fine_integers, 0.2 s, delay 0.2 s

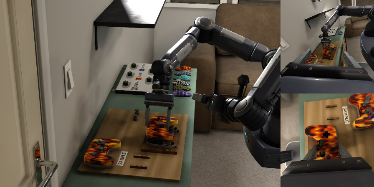R 521 75 903, 1 49 -87, 100 -2 1, 70. L 323 346 1132, 44 -86 -26, -86 -31 -40, 110. Base. Camera 358 1631 1700, 13 -91 -39, -99 -15 1
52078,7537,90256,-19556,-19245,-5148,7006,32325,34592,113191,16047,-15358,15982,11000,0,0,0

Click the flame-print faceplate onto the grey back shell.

51996,7550,89821,-19464,-19260,-5101,6041,32341,34588,113189,16057,-15378,15978,11000,-2,0,1
